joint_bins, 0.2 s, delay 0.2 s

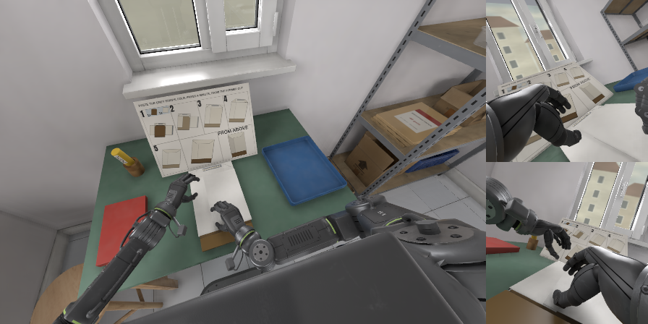R joints 26 38 -97 117 120 64 -58, 347 8 42, 49 51 -71, 81 2 58, 38, tips 14 15 103, 18 65 105, 3 66 105, -10 66 102, -23 68 92. L joints 1 36 -39 111 -7 -9 51, 460 54 76, 45 -55 -70, -70 27 -66, 40, tips 12 -13 104, 18 -65 105, 3 -66 105, -11 -66 102, -23 -68 92. Torso joints 731. Base. Camera 122 -21 632, 57 -17 -80, -28 -96 0

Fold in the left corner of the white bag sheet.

128 128 128 128 128 128 128 165 128 130 128 128 128 128 128 128 128 128 128 128 128 128 128 158 135 103 111 127 150 130 126 128 128 128 128 128 128 128 128 128 128 128 128 128 128 128 128 128 128 128
